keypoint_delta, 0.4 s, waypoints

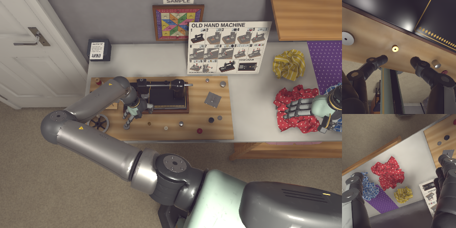R 483 772 262, 0 100 0, -91 0 41, 126, tips 0 -75 145, 23 74 147, 0 74 147, -23 74 147. L -143 1087 395, 20 98 -2, 92 -18 36, 39, tips 0 29 145, 23 -102 129, 0 -28 146, -23 -103 129. Base. Camera 1199, -1 94 34, 100 1 0

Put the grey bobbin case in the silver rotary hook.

R499500499501499501501499501 L661509471500501470483501517t500500500i500500500m500500500r500500500 B500500500
